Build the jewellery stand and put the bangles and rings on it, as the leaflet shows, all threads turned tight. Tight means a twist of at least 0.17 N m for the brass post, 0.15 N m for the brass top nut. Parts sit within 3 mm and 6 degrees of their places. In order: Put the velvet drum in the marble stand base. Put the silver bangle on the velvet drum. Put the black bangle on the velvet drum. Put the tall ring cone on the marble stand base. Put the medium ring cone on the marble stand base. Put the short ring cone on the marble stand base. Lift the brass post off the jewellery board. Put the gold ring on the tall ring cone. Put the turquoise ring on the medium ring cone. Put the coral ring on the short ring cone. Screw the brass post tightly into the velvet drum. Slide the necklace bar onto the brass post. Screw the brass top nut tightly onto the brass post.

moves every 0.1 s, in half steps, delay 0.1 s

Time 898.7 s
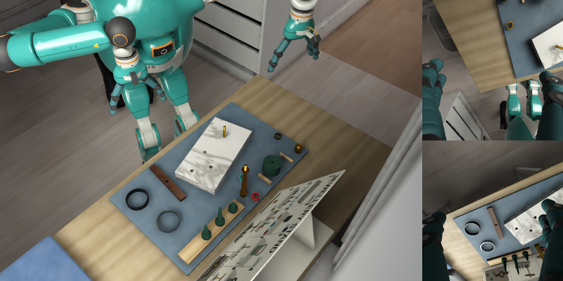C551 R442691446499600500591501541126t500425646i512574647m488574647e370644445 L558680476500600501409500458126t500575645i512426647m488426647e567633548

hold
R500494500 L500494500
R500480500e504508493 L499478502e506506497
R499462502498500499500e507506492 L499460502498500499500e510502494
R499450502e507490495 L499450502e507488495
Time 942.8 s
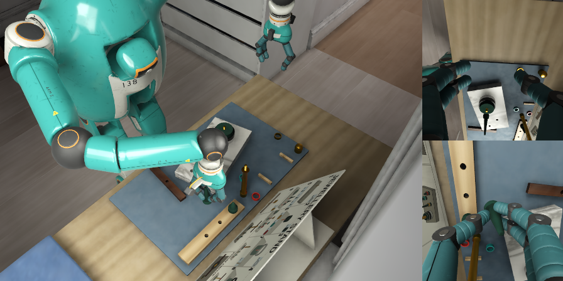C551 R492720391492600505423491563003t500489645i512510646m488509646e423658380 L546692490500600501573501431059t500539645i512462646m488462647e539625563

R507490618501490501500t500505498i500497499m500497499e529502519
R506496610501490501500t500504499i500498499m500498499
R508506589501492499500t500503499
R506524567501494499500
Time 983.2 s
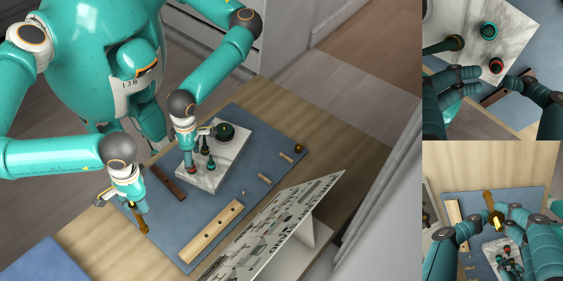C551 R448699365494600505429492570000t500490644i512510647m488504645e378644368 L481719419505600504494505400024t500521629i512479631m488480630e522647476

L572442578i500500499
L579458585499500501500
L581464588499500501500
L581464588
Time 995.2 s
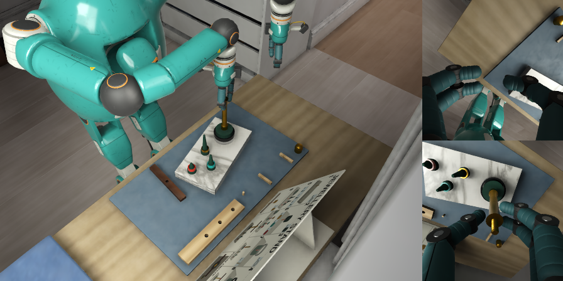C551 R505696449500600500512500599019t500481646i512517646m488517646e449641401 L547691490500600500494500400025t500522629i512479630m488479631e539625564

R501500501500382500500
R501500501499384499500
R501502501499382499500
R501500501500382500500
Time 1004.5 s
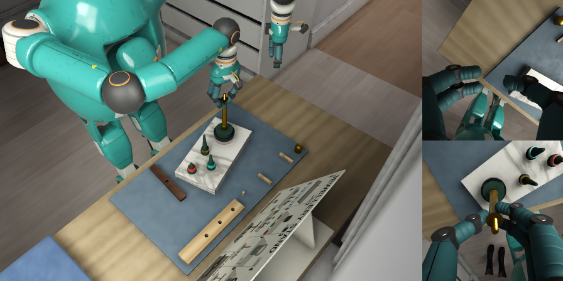C551 R506696450500600500409499458004t500489644i512511646m488508645e449641402 L547692490500600500494500400025t500522629i512479630m488479631e539625564

R499498496500606500500t500518491i500486494m500490496
R499498496500610500500
R497498497500610500500t500517491m500491496
R496498496500610500500t500516493i500487495m500492497e496496496
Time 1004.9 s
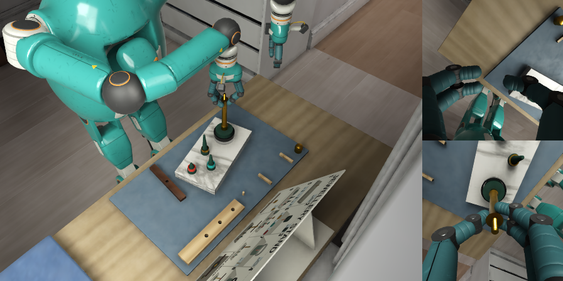C551 R506696450500600500403500525004t500489645i512511646m488508645e449640402 L547692490500600500494500400025t500522629i512479630m488479631e539625564

R496498496501610499500i500488495m500493497
R494498497500612500500t500515493
R494500500501610501500t500514493i500489495m500493497
R494500500501608501500t500513494i500490496m500494498
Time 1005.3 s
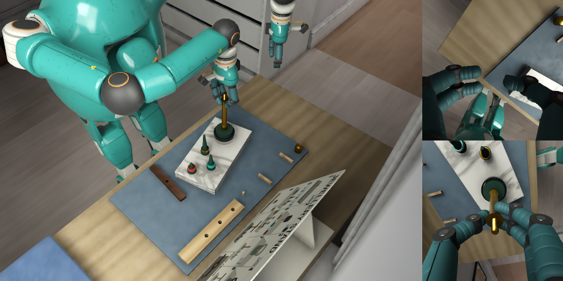C551 R506696449500600500453500588004t500489645i512511646m488508645e449640401 L547692490500600500494500400025t500522629i512479630m488479631e539625564

R494498500500610500500t500512495m500495498e497496497
R493498501500610500500i500491496
R494500503500610500500t500511495m500495498
R494500503501610501500t500510495m500496498
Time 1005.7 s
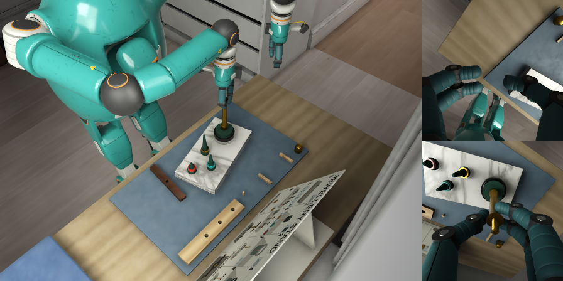C551 R505696449500600500542500591004t500489645i512511646m488509645e449641401 L547692490500600500494500400025t500522629i512479630m488479631e539625564

R496500504503610500500t500509496e499496499
R496500504501610499500i500491496
R497500506500610500500t500510496i500490496m500495498
R498500504501608501500t500511495m500494498
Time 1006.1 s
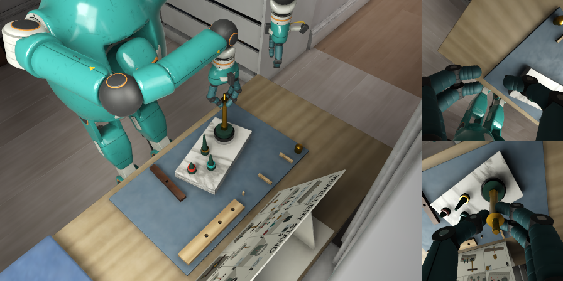C551 R505696449501600500592499540005t500489645i512512646m488509645e448640401 L547691490500600500494500400025t500522629i512479630m488479631e539625564

R498498504501608501500i500489496m500493498
R500500506500608500500t500509496i500490496m500495498e501496501
R501500504500610500500t500507497i500492497m500497499
R501500504501610499500t500508497i500491497m500496499
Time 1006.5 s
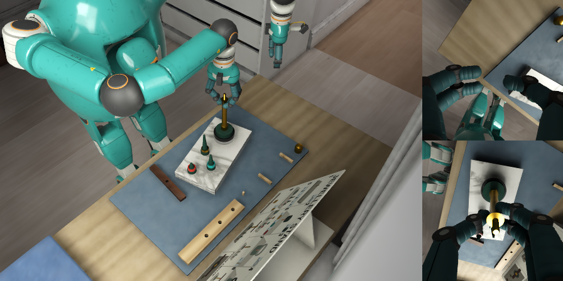C551 R505697450500600500592500461004t500489645i512512646m488509646e449641401 L547692490500600500494500400025t500522629i512479630m488479631e539625564

R501500501501610499500t500507497i500492497m500497499
R501500501500608500500t500508497i500491497m500496499
R503500500500610500500e503496503
R503500500500610500500
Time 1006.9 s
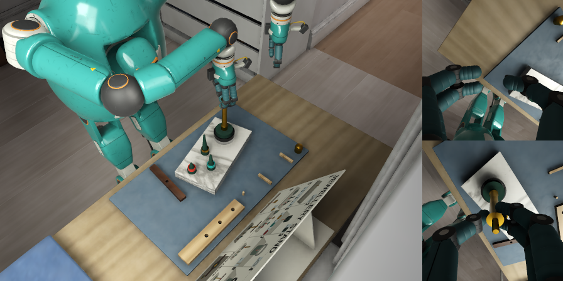C551 R505697450500600500533500406005t500489645i512512646m488509646e449641402 L547692490500600500494500400025t500522629i512479630m488479631e539625564

R501500499500610500500t500507497i500492497m500497499
R501500499500602500500t500507497i500493497m500498499
R501500499500564500500t500506497i500494497
hold
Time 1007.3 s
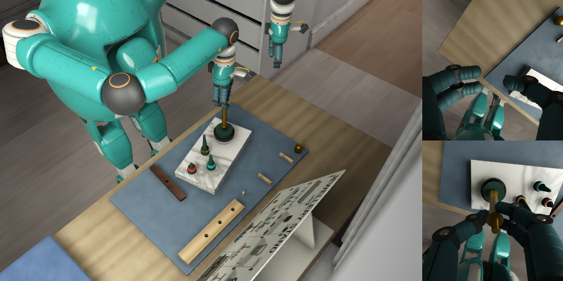C551 R506697450500600499455499411005t500488645i512511646m488509646e449641402 L547692490500600500494500400025t500522629i512479630m488479631e539625564

hold
Rt500509497i500492497m500497499
Rt500508497i500493498
R499500499500498500500t500503499i500498499m500499500
R499500499500492500500t500499500i500501500m500501500
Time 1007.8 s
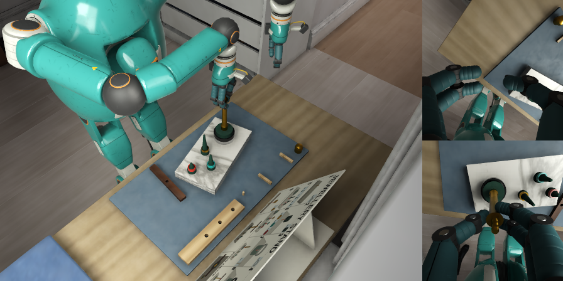C551 R506697450500600499447499415005t500488645i512511646m488509645e449641402 L547691490500600500494500400025t500522629i512479630m488479631e539625564

R499500499500480500500t500497500i500502500m500502500
R500500500500464500500t500497500i500504500m500504500
R499500501500432500500t500497500m500504500e499492499
R499500501500400500500i500503500m500504500
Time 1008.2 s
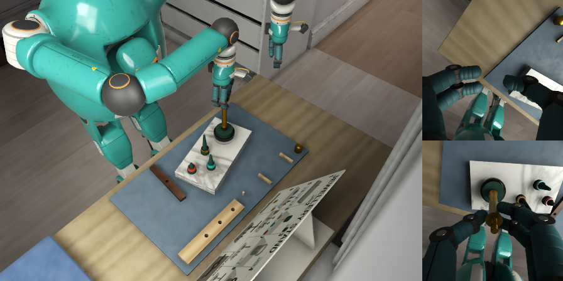C551 R505697450500600500475500403012t500484646i512515646m488512646e449641402 L547692490500600500494500400025t500522629i512479630m488479631e539625564

R497498500500386500500t500498500i500501500m500503500
R497500500500384500500i500501500m500503501
R499500499500384500500
R499500499500382500500m500502501e499494499
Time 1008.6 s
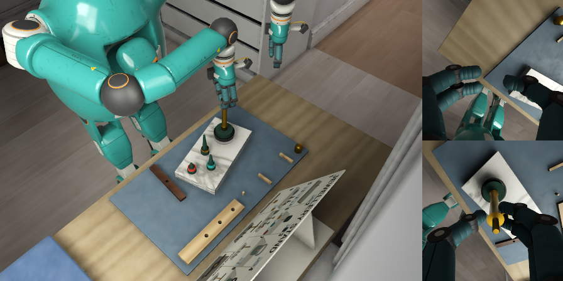C551 R505696450500600500558500418016t500482646i512516646m488515646e449641401 L547692490500600500494500400025t500522629i512479630m488479631e539625564

R499500499500384500500
R499500499499384499500
R499502499500384500500m500501500
R500500497499382501500
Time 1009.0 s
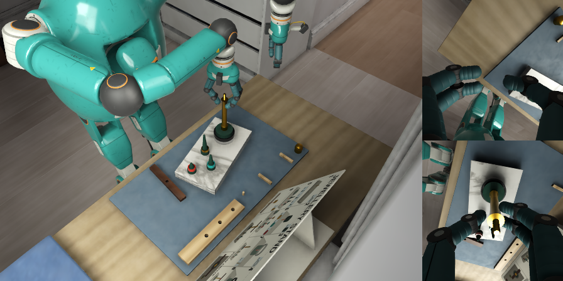C551 R504697450500600501600500492017t500482646i512516646m488516647e448641401 L547692490500600500494500400025t500522629i512479630m488479631e539625564

R500500497500384500500e500494500
R501500499500384500500
R501500499499384499500
R501500499499382499500
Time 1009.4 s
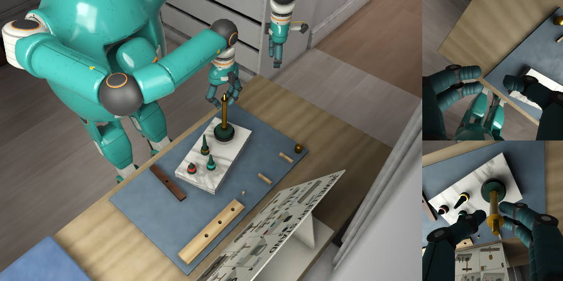C551 R505697449500600500569500572017t500482646i512516646m488517647e448641401 L547691490500600500494500400025t500522629i512479630m488479631e539625564

R503500497500384500500
R504500499499384501500
R503500500499384501500e503494503
R501500501500384500500
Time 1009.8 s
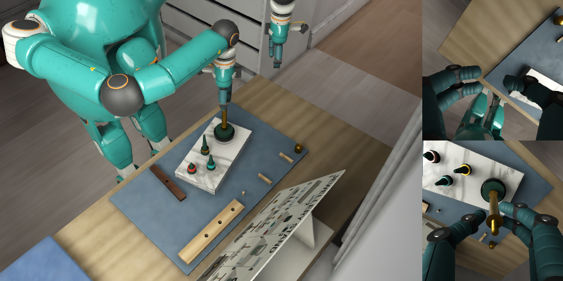C551 R505697449500600500500500600017t500482646i512516646m488517647e449641401 L547692490500600500494500400025t500522629i512479630m488479631e539625564

R501500501500382500500
R501500501499382499500
R501500501499384499500e501494501
R501500501500384500500
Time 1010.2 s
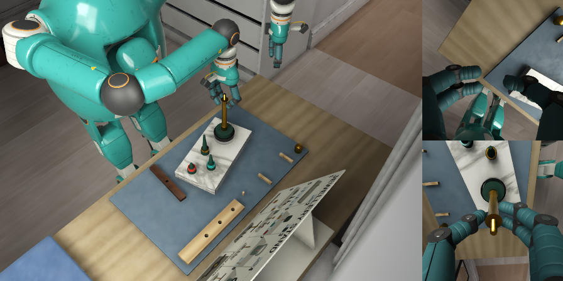C551 R506697449500600500423500563017t500482646i512516646m488517647e449641402 L547691490500600500494500400025t500522629i512479630m488479631e539625564

R501498501500384500500
R500500503500382500500
R500500503500382500500
R500500503499392499500e501494501
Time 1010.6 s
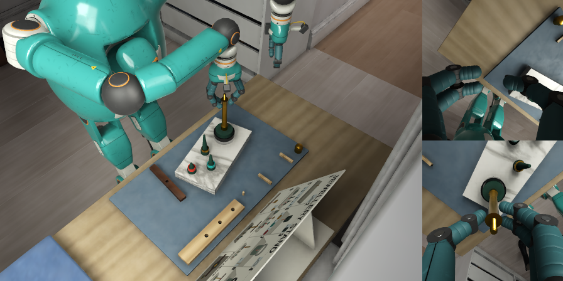C551 R506696450500600500404500470017t500482646i512516646m488517647e449641402 L547691490500600500494500400025t500522629i512479630m488479631e539625564

R499500501499432499500
hold
R500500500500496500500
hold
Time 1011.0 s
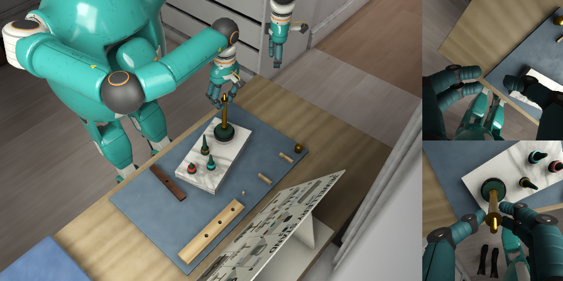C551 R506696450500600500418500443017t500482646i512516646m488517647e449640402 L547691490500600500494500400025t500522629i512479630m488479631e539625564

hold
R500500500500502500500t500505500i500496500m500496500
R501500499500504500500m500495500
R501500499500506500500t500505500i500495500m500495500
R500502500500508500500t500503498i500498499m500498499
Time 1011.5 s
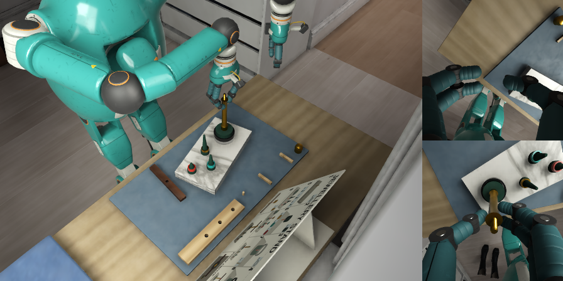C551 R506696450500600500417500444012t500485646i512514646m488514647e449640402 L547692490500600500494500400025t500522629i512479630m488479631e539625564

R500502500500512500500t500511495i500493497m500493497
R500500500501524501500t500516492i500490495m500489495
R500500497501560501500t500519490i500487494m500487494
R500500497500596500500t500521489i500485493m500486494
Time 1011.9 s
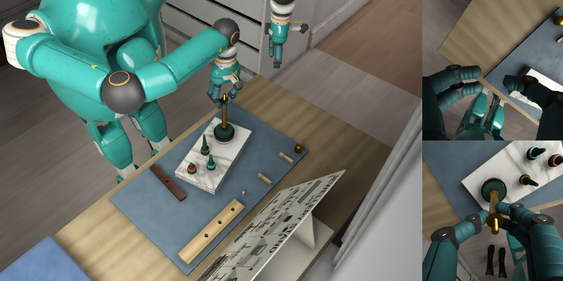C551 R506697450500600500411500454006t500488645i512511645m488510645e449640402 L547692490500600500494500400025t500522629i512479630m488479631e539625564

R499498496500612500500t500521489i500484493m500486494e499496499
R497498497500618500500t500522488i500483493m500485493
R497498497500618500500i500484493m500486494
R497498497500616500500t500521489m500487494
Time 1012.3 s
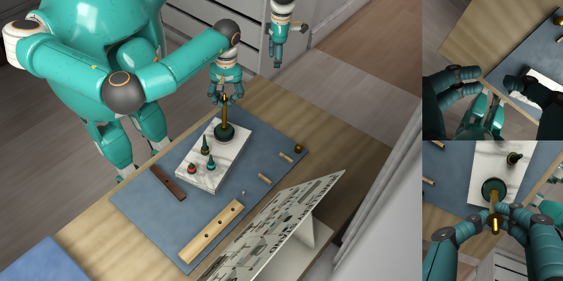C551 R506697449500600500409500541003t500489644i512510645m488509645e449641402 L547691490500600500494500400025t500522629i512479630m488479631e539625564

R496498498500618500500e497496497
R496498498500618500500t500520490i500486494
R494498500501616499500m500488495
R494498500501618499500
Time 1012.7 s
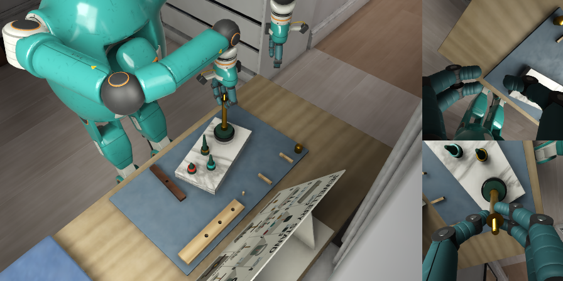C551 R506697449500600500474500597003t500489644i512510645m488509645e449641401 L547692490500600500494500400025t500522629i512479630m488479631e539625564

R496498501501618501500t500519490m500489495e499496499
R497498503501618501500t500517491i500487494
R496498504500618500500m500489495
R497498503501616499500t500516492i500488495m500490496
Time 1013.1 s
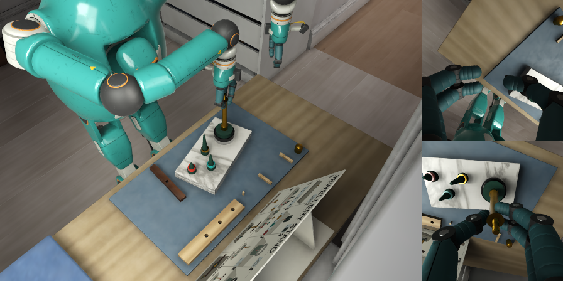C551 R505697449500600500549500587004t500489644i512511645m488509645e449641401 L547691490500600500494500400025t500522629i512479630m488479631e539625564

R498498504501616499500e500498500
R498498504500618500500t500515493
R498500504500618500500
R501500504500616500500m500491496
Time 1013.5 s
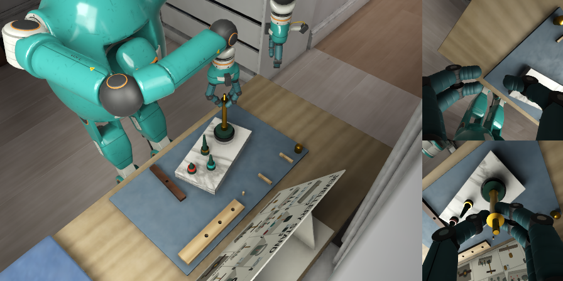C551 R505697449500600500599500517004t500489644i512511646m488510645e448641401 L547691490500600500494500400025t500522629i512479630m488479631e539625564

R501500504501618499500t500514493i500489495e501496501
R503500503501618499500
R503500503501616501500
R503498500501618501500
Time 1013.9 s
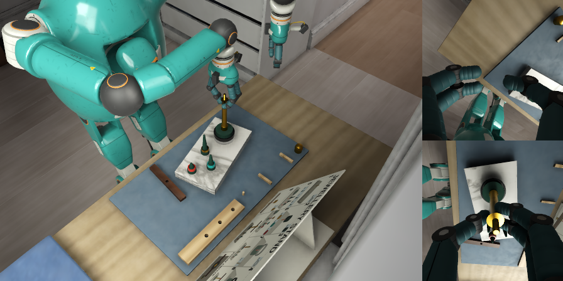C551 R505697450500600500568500427004t500489644i512511645m488509645e449641402 L547692490500600500494500400025t500522629i512479630m488479631e539625564

R503500500500618500500
R503500500500618500500e501496501
R501498499500618500500
R501498499500610500500
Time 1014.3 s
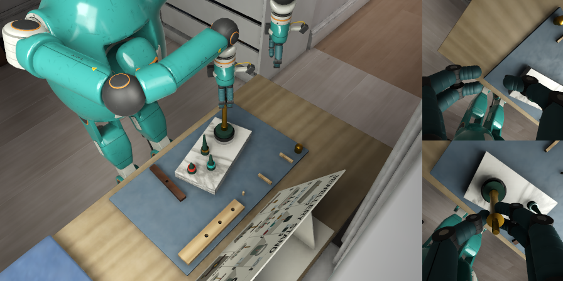C551 R505697450500600500487500401004t500489645i512511645m488509645e449641402 L547692490500600500494500400025t500522629i512479630m488479631e539625564

R501500499500570500500
hold
R499498499500504500500
hold
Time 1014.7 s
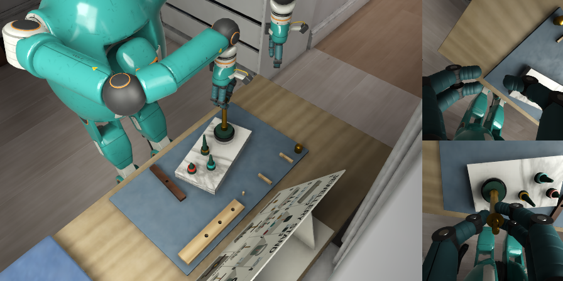C551 R506697450500600500447500415004t500489645i512511645m488509645e449642402 L547691490500600500494500400025t500522629i512479630m488479631e539625564

hold
R499498499500496500500t500511495i500492497m500493497
R499498499500492500500t500504499i500497499m500498499
R499500499500480500500t500499500i500501500m500501500
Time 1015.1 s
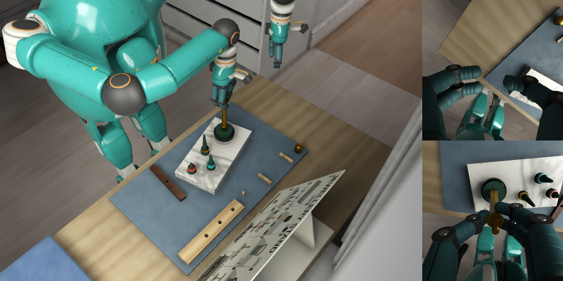C551 R506697450500600500449500414004t500489645i512511646m488509645e449642402 L547692490500600500494500400025t500522629i512479630m488479631e539625564

R499500499500464500500t500498500i500502500m500502500
R497500500499432499500t500497499i500503500m500504500
R497500500499400499500i500503500e499494499
R499500501500388500500m500503500
